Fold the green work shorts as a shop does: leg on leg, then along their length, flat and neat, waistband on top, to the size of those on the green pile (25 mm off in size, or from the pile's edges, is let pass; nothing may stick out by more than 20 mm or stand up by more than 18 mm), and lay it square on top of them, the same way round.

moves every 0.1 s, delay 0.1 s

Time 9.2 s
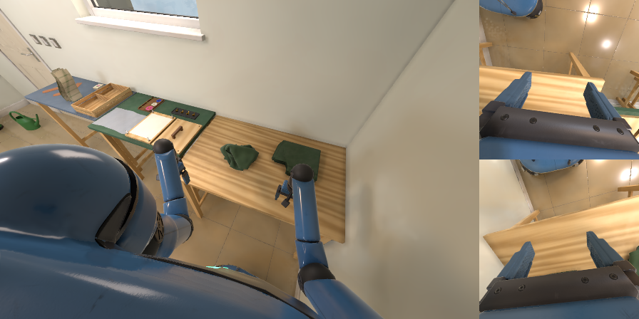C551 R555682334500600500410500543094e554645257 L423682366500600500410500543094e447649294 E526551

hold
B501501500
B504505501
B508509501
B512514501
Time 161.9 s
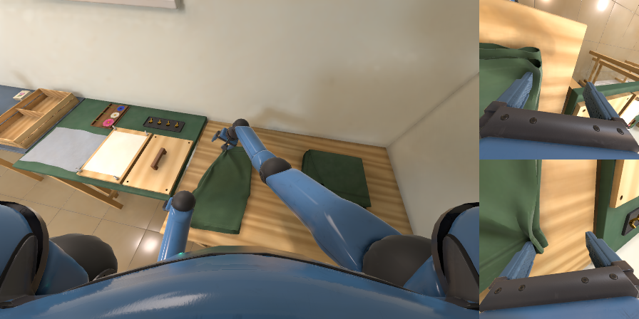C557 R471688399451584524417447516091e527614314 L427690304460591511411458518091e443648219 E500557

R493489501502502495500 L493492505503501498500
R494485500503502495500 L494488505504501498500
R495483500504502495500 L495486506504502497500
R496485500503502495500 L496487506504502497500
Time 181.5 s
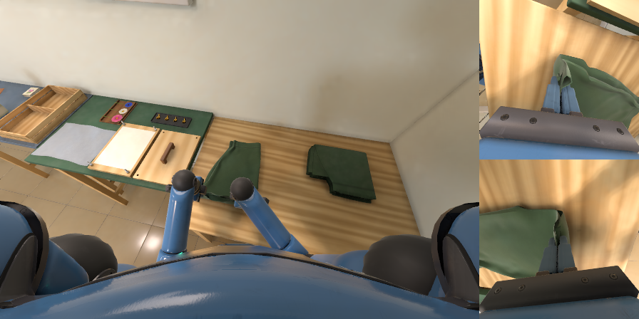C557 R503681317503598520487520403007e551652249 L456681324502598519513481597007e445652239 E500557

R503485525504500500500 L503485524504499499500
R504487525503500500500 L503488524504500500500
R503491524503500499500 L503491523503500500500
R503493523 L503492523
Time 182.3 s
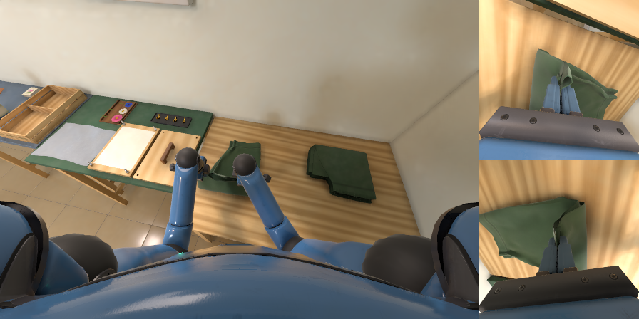C557 R505674337503597525487525404007e544650260 L458673343503597526512474596007e447651256 E500557

R503497523 L503497522502500499500
R503498523 L502498522
R503501523499500500500 L503500522498500501500
R503504522496500501500 L503504521495500501500
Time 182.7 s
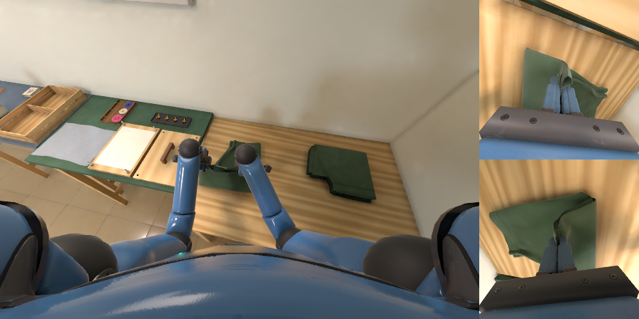C557 R507673349503597525487526404007e540648270 L459673355503597525512475596007e449649268 E500557

R503508521494500501500 L503508521494500501500
R503510521493500501500 L502510521494500501500
R503512521493500501500 L502512520494500501500
R503514520494500501500 L502514519493500501500
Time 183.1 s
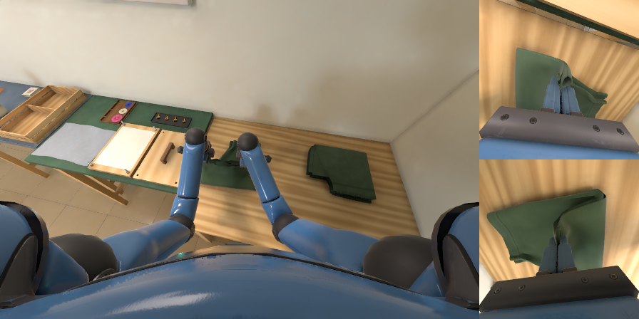C557 R508677357502599516487517402007e539645277 L460677363502599517513483598007e450646277 E500557

R502514518494500501500 L502514518493500501500
R502513518493500501500 L502513517494500500500
R503513517493500501500 L502513516494500501500
R502513516493500501500 L502513515493500501500
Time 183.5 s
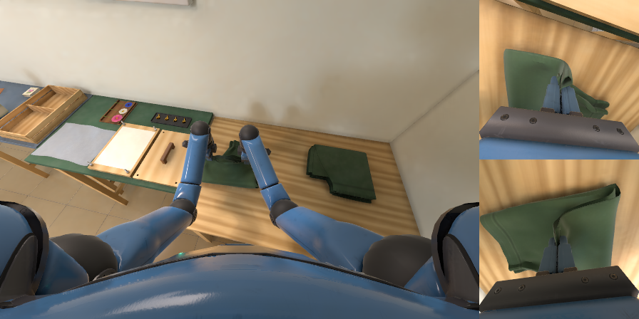C557 R509684366500600504487504401007e537639290 L461684372500600505513495599007e451640291 E500557

R502514515493500501500 L503513515492500501500
R502514515493500501500 L502514514492500501500
R502514514492500501500 L502514513493500501500
R502512513492500501500 L502513512493500501500
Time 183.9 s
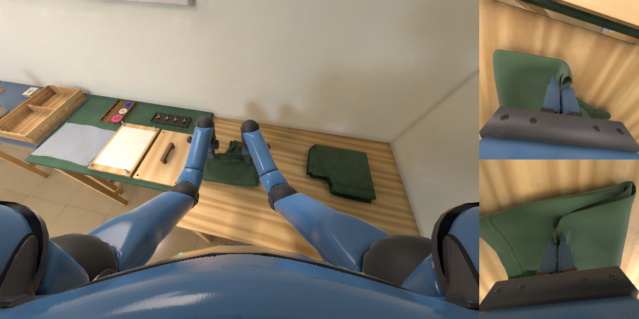C557 R510691373499600492487492401007e535631301 L462690378499600492513508599007e453631303 E500557

R501510510493500501500 L501510510493500501500
R501508506494500501500 L501507506493500501500
R501503503496500501500 L500503502
L500500500499500500500
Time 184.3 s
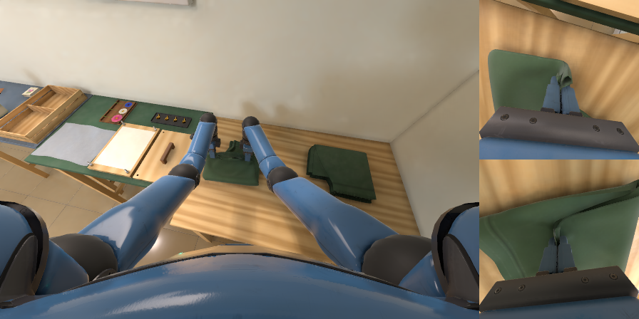C557 R511694376498599483487483402007e534623309 L463694381498599483513517598007e454623312 E500557

R500499499
hold
hold
hold
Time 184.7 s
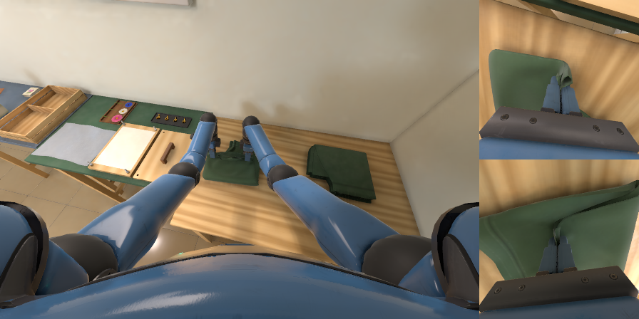C557 R511694376497599483487483402007e534622311 L463694381498599483513517598007e454622313 E500557

hold
R501502506502500500534 L501502506501500500533
R501504511504500499540 L501504511504500500540
R501503510507500499540 L501503510507500499540
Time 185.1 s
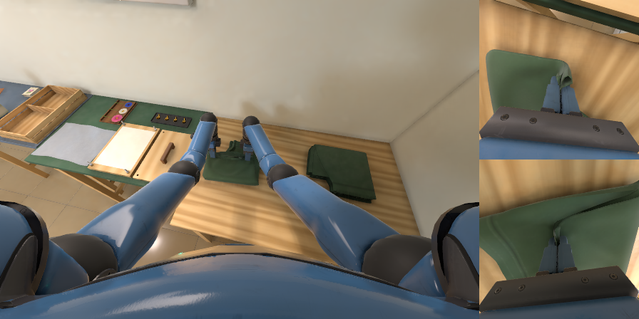C557 R511695379498599486487486402007e534620312 L463695384498599486513514598016e454620314 E500557

R501501506509500499540 L501502506509500499540
R501500503510500499540 L501499504511500499529
R500498503511500499540 L501498503511500498525
R501498503511500498539 L500498502511500498500
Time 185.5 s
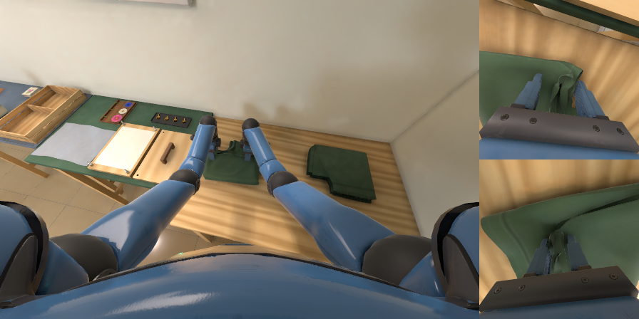C557 R511695381500600501487501401046e535628304 L464695386500600501513499599070e453628306 E500557

R501498504511500498528 L500498504511500499503
R500499506511500498500 L501498507511500499500
R501498508512500499503 L501497509512500498504
R502496511512500499500 L501497510512500498500
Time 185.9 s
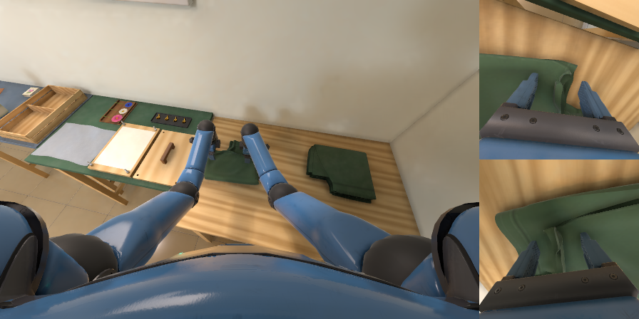C557 R511694383502599516487516402077e536632299 L464694388502599516513484598077e453633300 E500557

R502495512512500498503 L502496512512500499503
R501496513512500498500 L502495513512500499500
R502497514512500498500 L502496514512500498500
R502497514510500499500 L502497514510500498500
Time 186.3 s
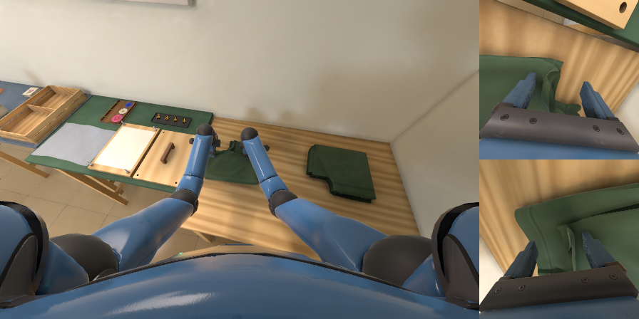C557 R512692389505593535488536407080e536637293 L464692394504593535512464593080e452638294 E500557

R501497513507500499500 L502497513507500499500
R502498513506500499500 L502497513506500500500
R502498513507500499500 L502498513506500499500
R502498512507500499500 L501498511506500499500
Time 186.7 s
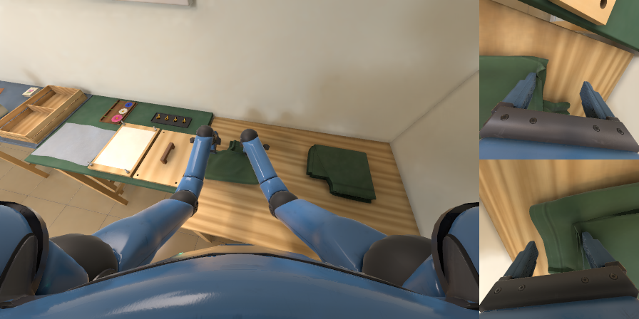C557 R513691395506589545489545411080e536636293 L465691400506589545511455589080e452638295 E500557

R501497510506500500500 L501497509506500499500
R501494507 L501495507
R501492505 L501491505
R500487505 L501487504
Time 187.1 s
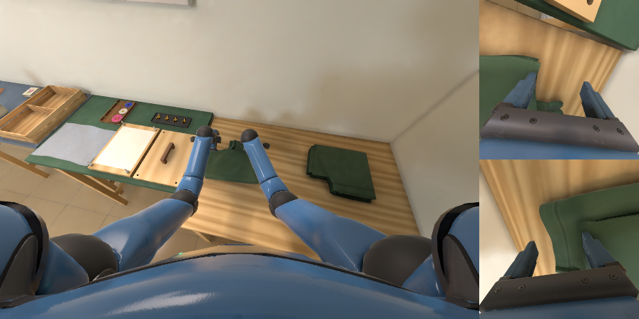C557 R513689398506587549489550414080e537636294 L466689403506587549511450586080e452637295 E500557

R500484504 L501484503
R501482502 L500482503
R501482501 L500482502
R500485501 L500484501
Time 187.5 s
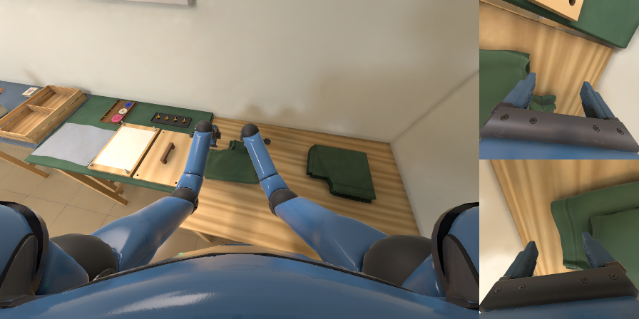C557 R514682400506587549489550414080e536635295 L466682405506587549511450586080e452636297 E500557

R500489501 L500488501
R500494501 L500494501
hold
R500499500
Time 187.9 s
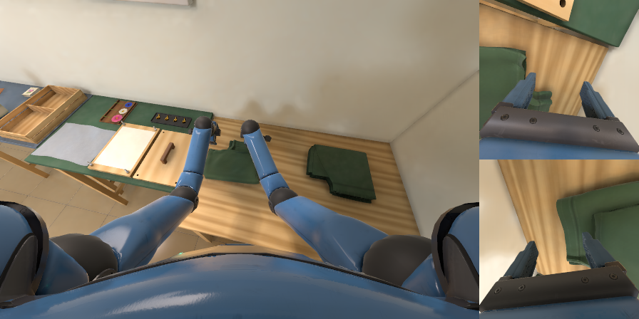C557 R514679400506587549489550414080e536635296 L466678405506587549511450586080e452636297 E500557

hold
hold
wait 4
R500500490498500500497 L500500491497500501497
R500501481495500500496 L500501482495500501496
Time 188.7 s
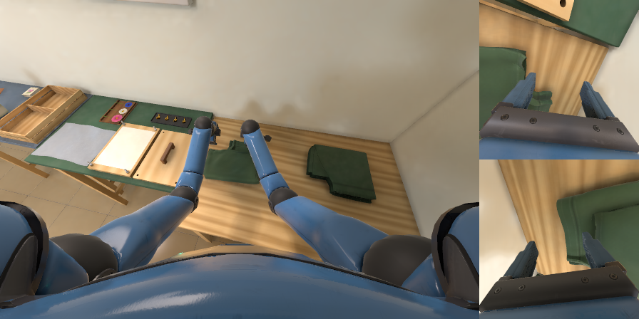C557 R514679399506587549489549414080e536635296 L466679404506587549511451586080e452636297 E500557

R500503475493500501500 L500502476494500501500
R500503470493500501500 L499502471493500501500
R501503467493500501500 L499503467493500501500
R501503465493499501496 L499503465493500501496
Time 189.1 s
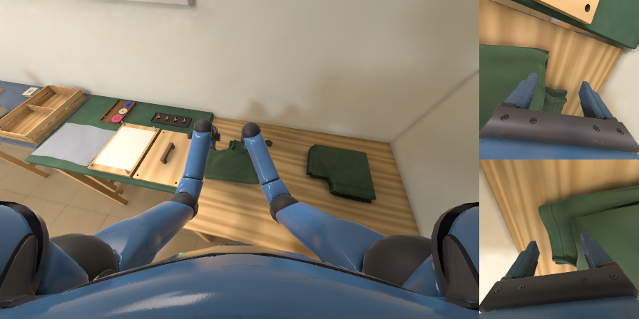C557 R514680388505591540488541409076e537638291 L466679393505591540512460591076e452639292 E500557

R500503463493499501500 L499503463493500501500
R500504461493500500500 L499503462493499501500
R501504461493500500500 L499504462493499501500
R501504461492500501496 L499504462493500501496
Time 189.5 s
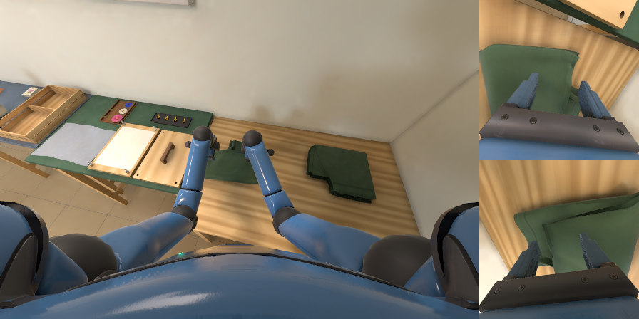C557 R514681369504595530489530405072e540644279 L465681375503595530511470595072e451645281 E500557

R501503462492500501500 L499503463493500501500
R500503464493500501500 L499503465492500500500
R500503468493500501500 L499503468492500500500
R501503472493500501496 L499502472493500501496
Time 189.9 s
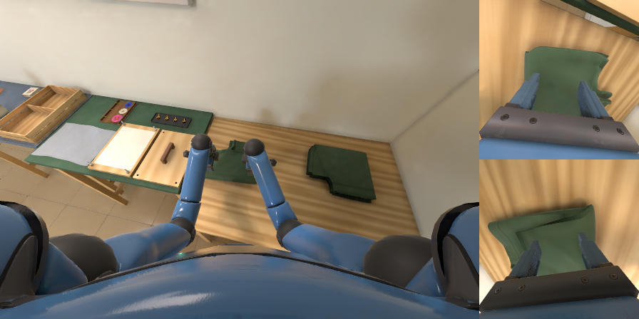C557 R514683353502598519488520403068e543648271 L465683359503598519512481597068e450648273 E500557

R500502476493500501500 L499502477493500501500
R500502481493500500500 L499502481493499501500
R500501490495499500500 L500501490
hold
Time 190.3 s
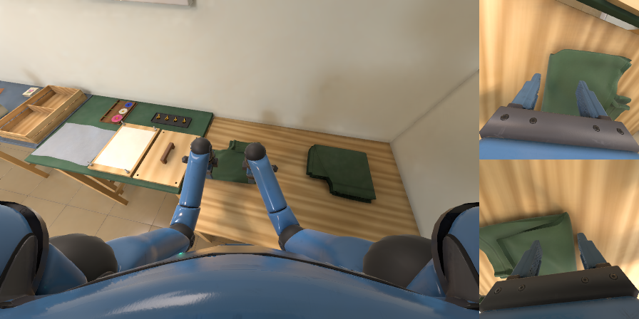C557 R514683346501599511488511401064e544648269 L464683351501599511511489599064e450649270 E500557

L500500500
hold
R500501500 L500500500
R498506500 L500506500
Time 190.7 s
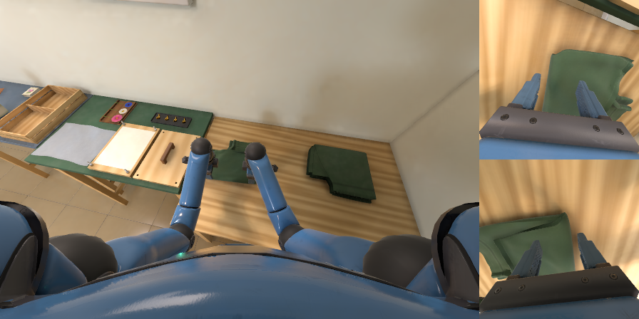C557 R514683345501599510489510401064e544648269 L464683351501599511511489599064e450649270 E500557

R496512500 L500513500
R495518500 L500518500
R494522500 L500521500
R494522500 L499522500
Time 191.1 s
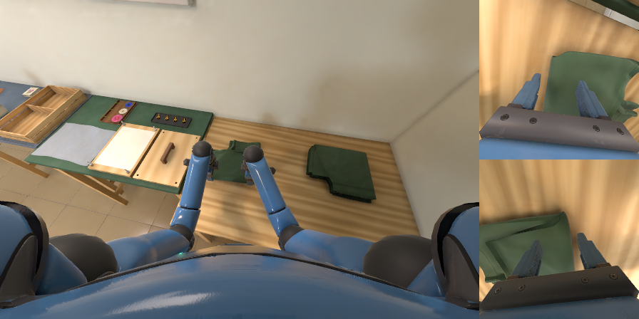C557 R512691345501599510489510401064e543649268 L464691351501599511511489599064e450649268 E500557

R495520500 L499520501
R495515500 L500515501500500500500
R496510500501500500492 L500510501500500500492
R498505501 L500505502
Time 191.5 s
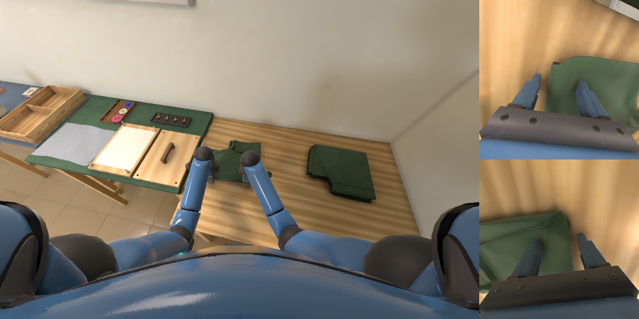C557 R510698346501599510489510401064e543649268 L464698352501599510511490599064e450649268 E500557

R500502502501500500484 L500502503501500500484
R500501504501500500500 L500501504502500500500
R500502505501500500483 L501501505502500500476
R501502504502500500500 L501502504501500500500
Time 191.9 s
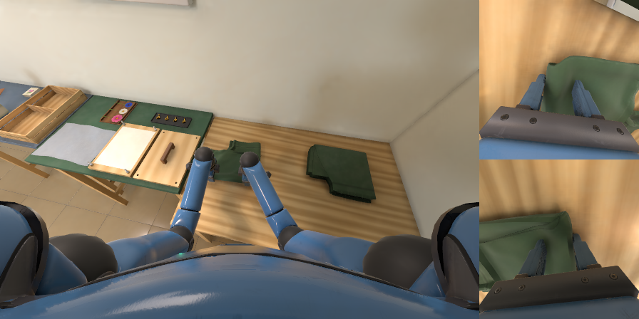C557 R510698347502599513489513401042e543649268 L464698353501599513511487599043e450649268 E500557

R501502503502500500490 L500502503502500500490
R501502504502500500500 L500501504503500499490
R501502505503500500492 L500502505503501499492
R501502505504500499500 L501502506504501500500
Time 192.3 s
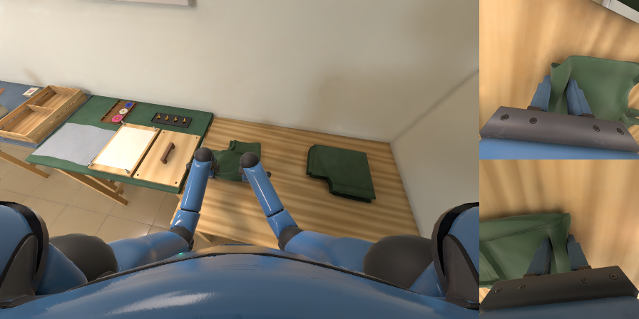C557 R510698349501598518489518402025e543649268 L465698356502598517512482598024e449649268 E500557

R501502505505500499490 L501502505505500500490
R501502505505500499500 L500502505505499499490
R502502504505500499491 L500502504505500499492
R502502504507500499500 L500502504507500500500
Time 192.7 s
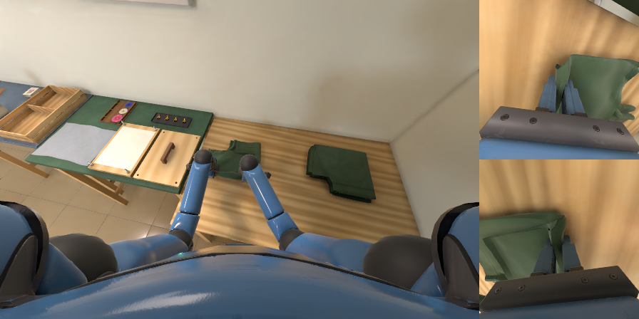C557 R510698351503597524489524404015e544649266 L465698357503597524511476596014e449650266 E500557

R502503504508500499493 L501503504508500500493
R501503504508500499493 L501502504508500499493
R501502504508500499494 L500502503508500499493
R501502502505500500494 L500502502505500499500
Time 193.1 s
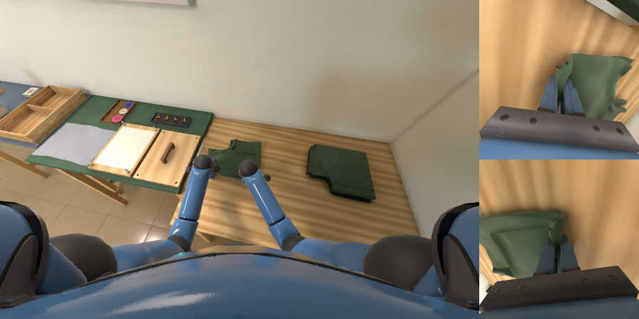C557 R510698352504593537490537408012e546650261 L465698358504593537511463592013e448651259 E500557

R501502501501500500494
hold
hold
hold
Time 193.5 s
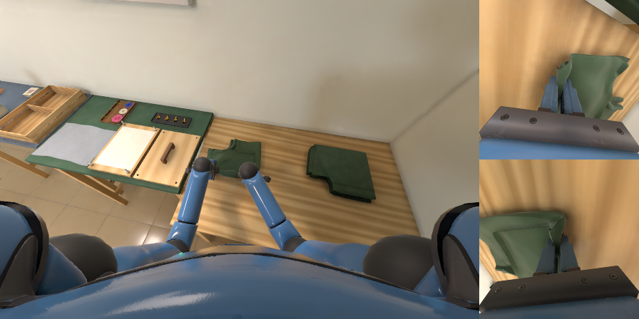C557 R510698352504592538490538408012e546651260 L465698359505592538511461592012e448651258 E500557

R501498502 L500499501
R501494503 L500495502
R501491504 L500491504
R501488504 L500488504
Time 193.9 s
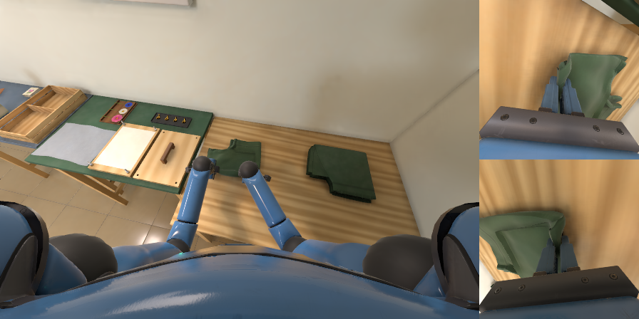C557 R511695353504592538490538408012e546650260 L465695359505592538511462592010e448651259 E500557

R501486504 L500486504
R501486504 L500486504
R501486504 L501486504
R501487503 L501487503499500500500
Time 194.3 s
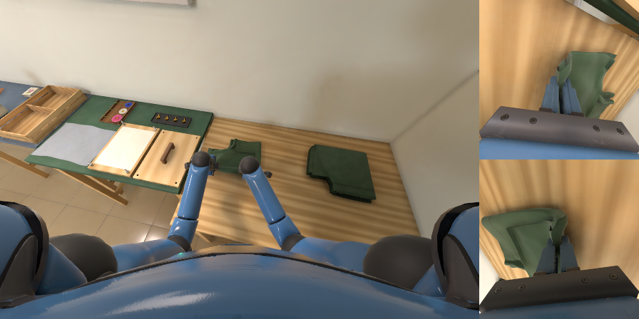C557 R511689354504592538490538408012e545650262 L465689361505592538511462592010e449651261 E500557

R501489503 L500489503
R500492503499501500500 L500491503
hold
R500499500
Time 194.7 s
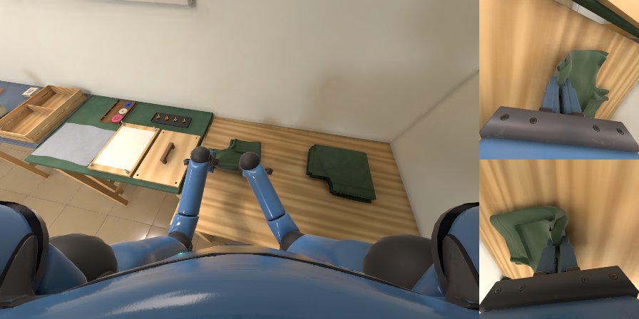C557 R511686356504593537489537408012e544649264 L465686362505593537511463592010e449650263 E500557

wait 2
R500498499 L500498500
R500493500e500494499 L500493500e500493500
R500486500e500486499 L500486500e500486500
R500480500e500481500 L500480499e500481500
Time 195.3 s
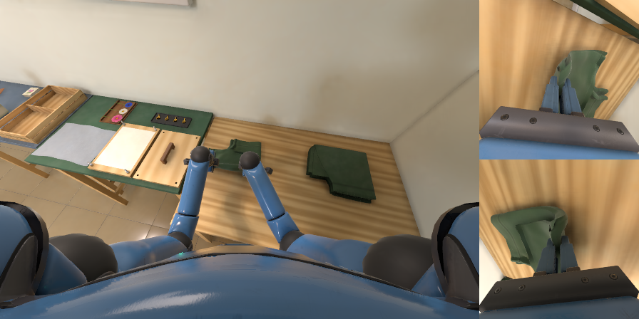C557 R511686355504593537489537408012e544649264 L465686362505593537511463592010e449650263 E500557

R500475499e500480500 L500475499e500480501
R500475499e500480500 L500475499e500479501
R500477500e500480500 L500477500e500479501
R500479500e500480500 L500479500e500480501
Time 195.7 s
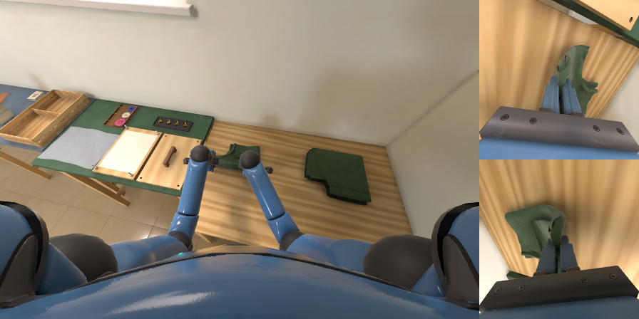C557 R511684355504593537489537408012e544648265 L465684362505593537511462592010e449649264 E500557

R500481500e500480499 L500481500e500480500
R500480500e500480499 L500480499e500480500
R500480500e500480500 L500480499e500480500
R500480499e500480500 L500480499e500480500
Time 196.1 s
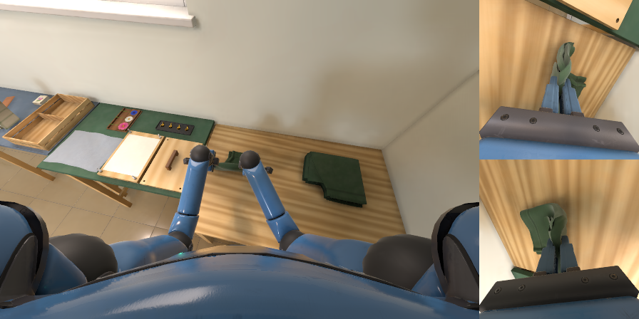C557 R511684355504593537489537408012e544648265 L466684362505593537511463592010e449649264 E500557

R500480499e500480499 L500480500e500480500
R500479500e500480499 L500480500e500480500
R501481500e500480499 L500481500e500480500
R501485500e501480498 L500485499e500480499
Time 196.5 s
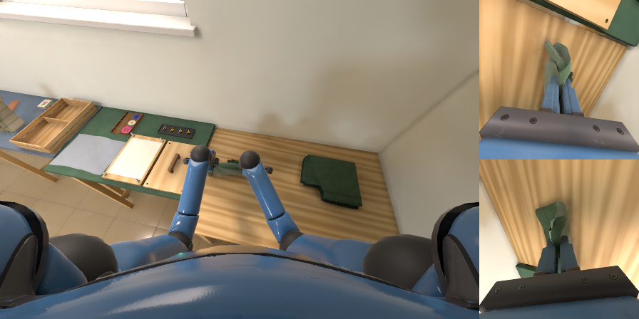C557 R511684355504593537489537408012e544648265 L466684362505593537511463592010e449649264 E500557

R500492499e501487498 L500492499e500487498
hold
hold
R500499500
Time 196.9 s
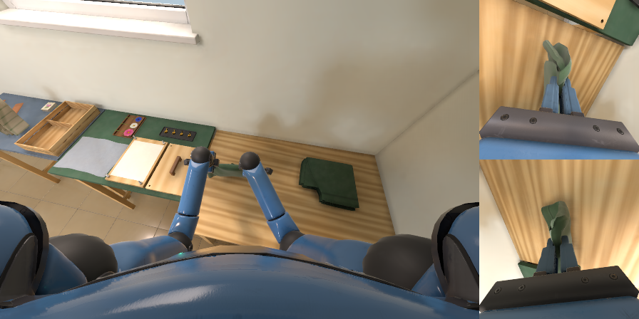C557 R511686355504593537489537408012e544649264 L466686362505593537511463592010e449650263 E500557

hold
hold
hold
R500492499 L500492499
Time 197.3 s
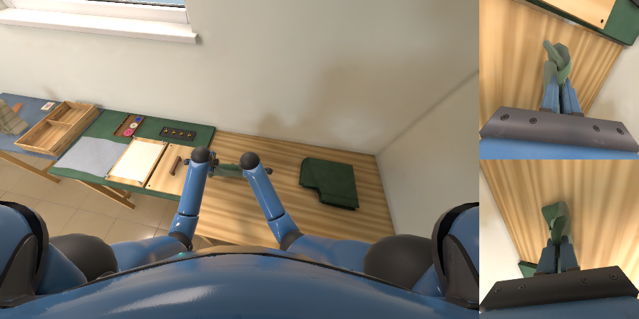C557 R511686355504593537489537408012e544649264 L466686362505593537511463592010e449650263 E500557

R500484499 L499484499
R500478499 L499478499
R500475499500499499500 L500475499
R500473499 L500473499
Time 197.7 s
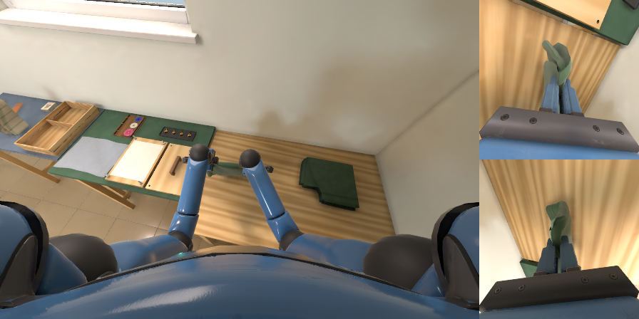C557 R511681355504593537489537408012e544649265 L465680361505593537511462592010e449650264 E500557

R500472499 L500472499
R500473498 L500473499
R500475498 L500476499
R500480498 L500480498
